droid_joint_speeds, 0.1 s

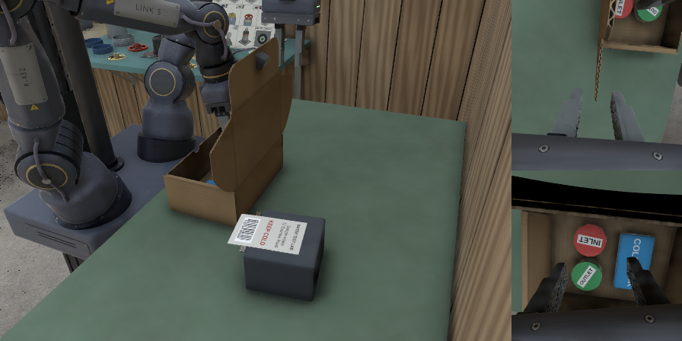R joints -34 19 13 108 -25 60 48, 355 11 135, 17 10 -98, 18 -98 -6, 63. L joints 15 14 44 85 -22 92 -61, 411 161 244, 0 -10 -99, -100 1 0, 30. Torso joints 388. Base. Camera 719 -659 525, -37 76 -54, 91 41 -4

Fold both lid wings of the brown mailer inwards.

[0.31, -0.35, 0.10, -0.22, 0.38, 0.68, -1.06, 0.73, 0.00, 0.00, 0.00, 0.00, 0.00, 0.00, 0.00, 0.73, 0.000, 0.000, 0.000, 0.00]
